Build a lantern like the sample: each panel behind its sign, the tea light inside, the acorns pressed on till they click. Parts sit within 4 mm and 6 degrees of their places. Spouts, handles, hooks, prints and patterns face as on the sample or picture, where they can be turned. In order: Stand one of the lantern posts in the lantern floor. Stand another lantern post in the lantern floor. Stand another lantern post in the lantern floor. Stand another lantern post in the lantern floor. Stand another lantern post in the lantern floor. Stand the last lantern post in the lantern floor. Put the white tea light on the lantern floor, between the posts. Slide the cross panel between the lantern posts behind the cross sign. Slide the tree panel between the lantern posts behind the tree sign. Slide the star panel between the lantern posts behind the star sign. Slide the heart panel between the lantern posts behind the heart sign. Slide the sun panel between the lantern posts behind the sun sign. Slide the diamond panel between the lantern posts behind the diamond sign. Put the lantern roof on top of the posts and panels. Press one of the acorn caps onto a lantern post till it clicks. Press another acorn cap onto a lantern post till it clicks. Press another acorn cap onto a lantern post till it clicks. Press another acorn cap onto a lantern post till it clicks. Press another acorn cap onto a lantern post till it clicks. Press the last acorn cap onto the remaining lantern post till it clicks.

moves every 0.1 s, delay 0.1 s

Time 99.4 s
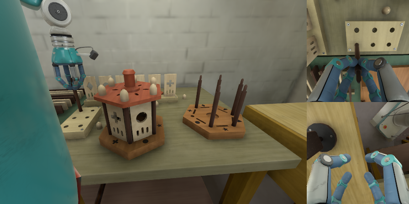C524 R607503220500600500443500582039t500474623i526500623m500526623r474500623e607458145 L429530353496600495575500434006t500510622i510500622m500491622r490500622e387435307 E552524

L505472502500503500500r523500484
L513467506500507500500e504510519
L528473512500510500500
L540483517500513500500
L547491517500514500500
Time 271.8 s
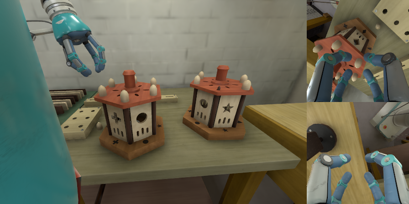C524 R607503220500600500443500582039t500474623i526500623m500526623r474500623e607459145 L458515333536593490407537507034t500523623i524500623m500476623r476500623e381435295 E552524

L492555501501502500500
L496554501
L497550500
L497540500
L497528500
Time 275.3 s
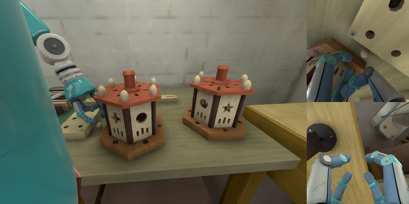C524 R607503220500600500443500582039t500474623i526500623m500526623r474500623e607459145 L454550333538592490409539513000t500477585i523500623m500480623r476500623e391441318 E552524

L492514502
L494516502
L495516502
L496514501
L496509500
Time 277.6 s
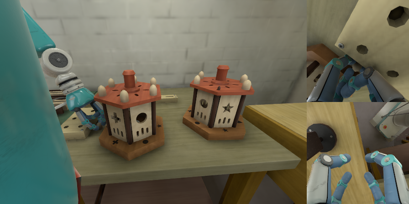C524 R607503220500600500443500582039t500474623i526500623m500526623r474500623e607459145 L452558334539592490408539506000t500477585i513500625m500480623r486500625e393446324 E552524

hold
Lr510500497
hold
L497501500
L497494500
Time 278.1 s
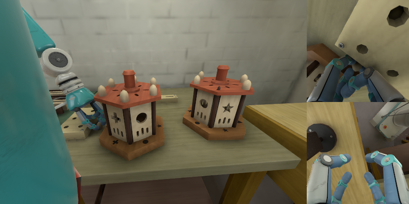C524 R607503220500600500443500582039t500474623i526500623m500526623r474500623e607459145 L452558334539592490408539506000t500477585i513500625m500480623r486500626e393446324 E552524

L496484500
L493469500500500499500
L491458499
L491452499
L493449500e488492472
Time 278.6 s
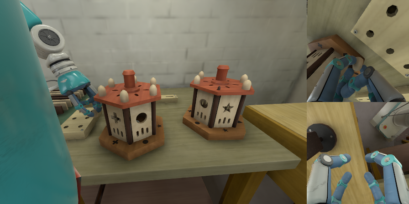C524 R607503220500600500443500582039t500474623i526500623m500526623r474500623e607459145 L451542333539591490409540505000t500477585i513500625m500480623r486500627e387439312 E552524

L496449500e491496477
L500450501
L513455503499501500500
L526462506499502500500
L537474508500503500500
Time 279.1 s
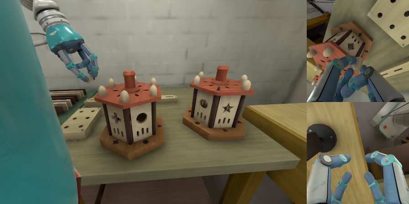C524 R607504220500600500443500582039t500474623i526500623m500526623r474500623e607459145 L456515335539591489409540506000t500477585i513500625m500480623r486500627e381435293 E552524

L545483508500503500500
L549489506500503500500
L549493504500502499500
L548495502500502499500
L549495501500502499500
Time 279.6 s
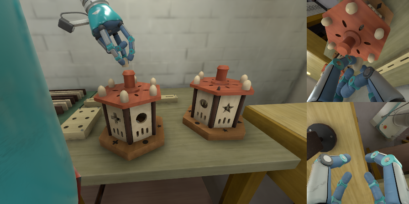C524 R607504220500600500443500582039t500474623i526500623m500526623r474500623e607459145 L483507337538591487409540511000t500477585i513500625m500480623r486500627e389438314 E552524

L549495499500502499500
L549495497500502500500
L549495495500502500500
L549495492500503499500e567528543
L549495489500503499500e570525535
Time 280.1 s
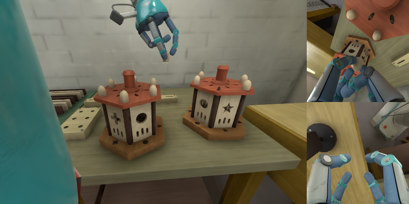C525 R607504220500600500443500582039t500474623i526500623m500526623r474500623e607459144 L511504335538591485409540515000t500477585i513500625m500480623r486500627e410450339 E552524

L549496487e572523528
L549501485500502499500e572520520
L547506484500503499500
L539517486500503499500
L528526488500502499500
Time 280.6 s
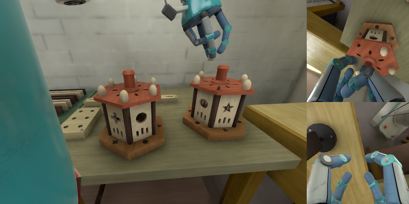C525 R607503220500600500443500582039t500474623i526500623m500526623r474500623e607459144 L538504327537591483410540520000t500477585i513500625m500480623r486500627e440458350 E552524

L514528493
L503524497
L498514499
hold
hold
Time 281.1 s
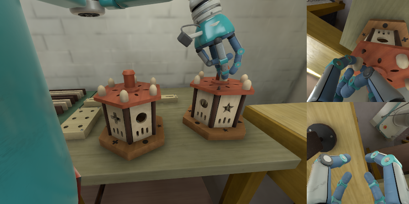C525 R607503220500600500443500582039t500474623i526500623m500526623r474500623e607459144 L544516325537591483411540521000t500477585i513500625m500480623r486500627e450465351 E552524

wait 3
L499500499
hold
hold
L498500499
hold
hold
L496505497503500501500
L493509497506500502500
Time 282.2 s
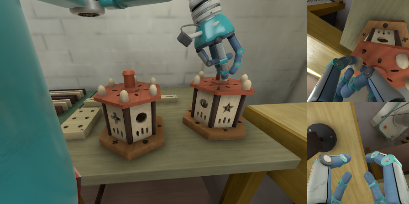C525 R607503220500600500443500582039t500474623i526500623m500526623r474500623e607459144 L544515325537591483411540521000t500477585i513500625m500480623r486500627e449465351 E552524

L494509497
L497507498
L498507499501500500500
L498506500
L498503500500500500500
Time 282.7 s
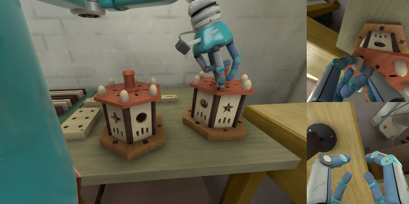C525 R607503220500600500443500582039t500474623i526500623m500526623r474500623e607459144 L543519324536593488410537523000t500477585i513500625m500480623r486500627e450466351 E552524

hold
hold
hold
Li506500500r494500500
hold
Li506500500r494500500
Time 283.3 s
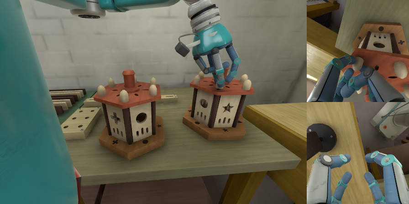C525 R607503220500600500443500582039t500474623i526500623m500526623r474500623e607459144 L543520324535593488410537523000t500477585i514500625m500480623r484500626e450466351 E552524

Li506500499r494500499
Li506500499r494500499
hold
Li503500499r498500498
hold
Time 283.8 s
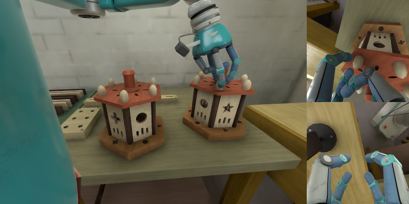C525 R607503220500600500443500582039t500474623i526500623m500526623r474500623e607459144 L543520324535593488410537523000t500477585i522500624m500480623r477500625e450466351 E552524

hold
Lr500500499
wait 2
L499495498502500506500
L500490498504500513500
L501490497505500516500
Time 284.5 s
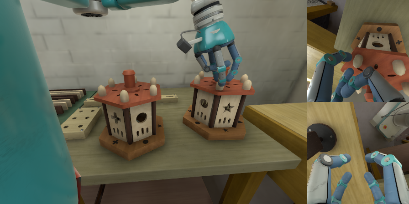C525 R607503220500600500443500582039t500474623i526500623m500526623r474500623e607459144 L543519324529595490408531524000t500477585i523500623m500480623r477500623e452465351 E552524

L501493497505500516500
L500494497505500516500
L500494497504500516500
L500496497503500510500
hold
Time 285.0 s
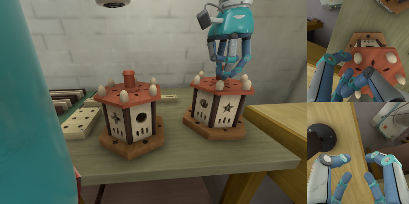C525 R607503220500600500443500582039t500474623i526500623m500526623r474500623e607459144 L543515324500600499403500526000t500477585i523500623m500480623r477500623e469460347 E552524

hold
hold
Lt500509516i496500500m500501500r504500500
Lt500537535i499500500m500497500r501500500
Lt500542534r499500500
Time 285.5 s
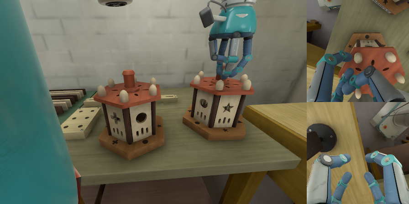C525 R607503220500600500443500582039t500474623i526500623m500526623r474500623e607459144 L543515323499600500403499526000t500481594i522500623m500480623r478500623e470460347 E552524

Lt500534521i501500500r498500500
Lt500517507i501500500r499500500
Lt500507503
Lt500503501
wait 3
L499506500t500495500i495500500m500505500r505500500
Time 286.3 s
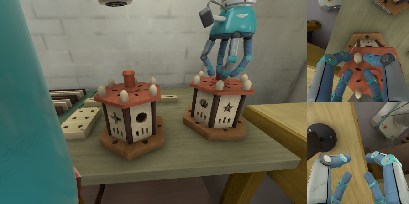C525 R607503220500600500443500582039t500474623i526500623m500526623r474500623e607459144 L543515323499600500403499526032t500522623i522500623m500477623r477500623e470460347 E552524

L499511500e513509497
L499513500t500495500i495500500m500505500r505500500e513509497
L499511500t500495500i494500500m500505500r506500500
L499507499t500495500i495500500m500505500r505500500
Lt500495500i494500500m500505500r506500500
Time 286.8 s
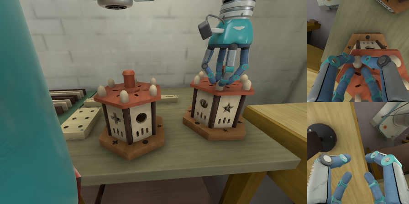C525 R607504220500600500443500582039t500474623i526500623m500526623r474500623e607459144 L543520324499600500403499526019t500516623i516500624m500483623r484500624e471461347 E552524

Lt500495500i494500500m500505500r506500500
Lt500495500i494500500m500505500r506500500
L498501499t500495497i492500495m500508496r508500495
Lt500486491i478500485m500521486r522500485
Lt500478484i468500474m500532475r532500474
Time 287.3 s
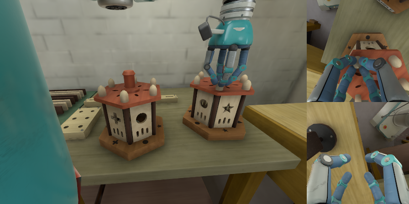C524 R607504220500600500443500582039t500474623i526500623m500526623r474500623e607459144 L543520324500600500403500526011t500511623i512500624m500487624r488500624e471462347 E552524

Lt500477483i467500472m500532473r533500472
Li468500473m500532474r532500473
Lt500479485i469500474r532500474
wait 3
L498503499
L497507499
L496509499
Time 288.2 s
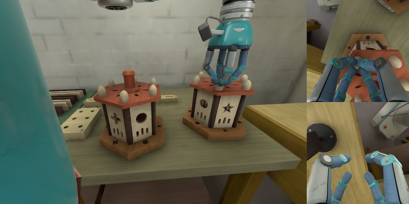C524 R607504220500600500443500582039t500474623i526500623m500526623r474500623e607459144 L543520324500600500403500526008t500509622i510500622m500488622r489500622e471462347 E552524

L496511500
hold
L497511500
L497511500
hold
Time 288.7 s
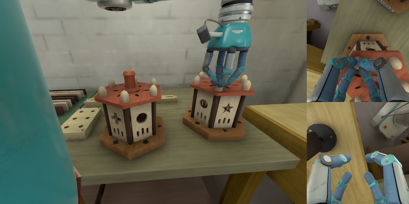C524 R607504220500600500443500582039t500474623i526500623m500526623r474500623e607459145 L543521324501600500403500526008t500509622i510500622m500488622r489500622e471462348 E552524

L497510500t500484489i475500482m500525482r526500482
L498507500t500494497i491500495m500510495r510500495
L499503500t500501500i501500500m500499500r499500500
L499502500t500502500i502500500m500498500r498500500
L498501499t500503500i503500500m500497500r497500500
L498492498t500504500i503500500m500497500r496500500
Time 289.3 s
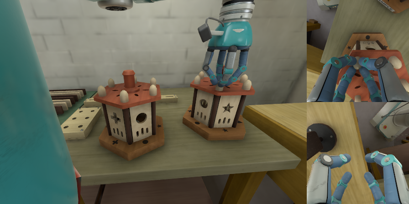C525 R607504220500600500443500582039t500474623i526500623m500526623r474500623e607459144 L543520324500600500403500526013t500512622i513500623m500486623r487500623e471462347 E552524

L498481498t500514500i513500500m500487500r487500500
L498467499t500521501i521500500m500480500r480500500
L496459498t500524500i525500500m500476500r476500500
L489457494t500517500
L481459489t500509500i511500500m500490500e500482496
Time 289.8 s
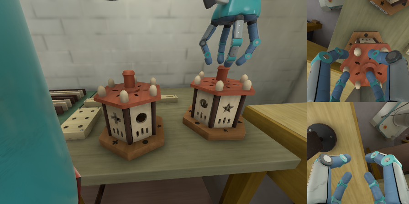C525 R607503220500600500443500582039t500474623i526500623m500526623r474500623e607459144 L543505323500600500403500526057t500536623i534500623m500465623r466500623e470456346 E552524

L472466484
L465474481r498500500
L463487480
L466499482
L479510488
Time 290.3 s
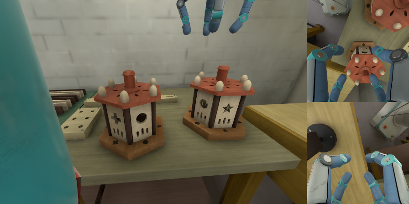C524 R607504220500600500443500582039t500474623i526500623m500526623r474500623e607459144 L526491315500600500403500526069t500541623i541500623m500459623r459500623e460447347 E552524

L491516495
L498512499
hold
hold
L498501498
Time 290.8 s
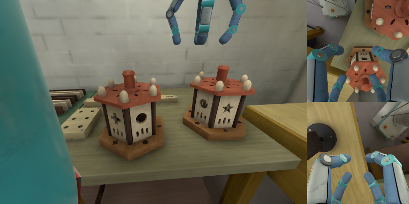C525 R607504220500600500443500582039t500474623i526500623m500526623r474500623e607459144 L523496313499600500403500526069t500541623i541500623m500459623r459500623e456449347 E552524

hold
hold
hold
hold
hold
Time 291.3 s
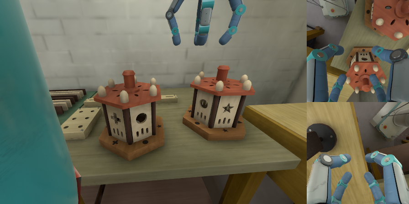C525 R607504220500600500443500582039t500474623i526500623m500526623r474500623e607459144 L523496313499600500403499526069t500541623i541500623m500459623r459500623e456449348 E552524

hold
hold
hold
hold
hold
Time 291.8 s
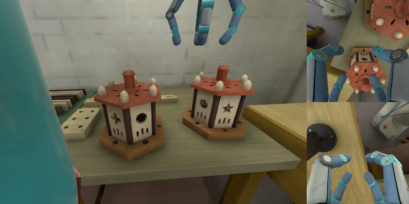C525 R607504220500600500443500582039t500474623i526500623m500526623r474500623e607459144 L523496313499600500403499526069t500541623i541500623m500459623r459500623e456449348 E552524

done
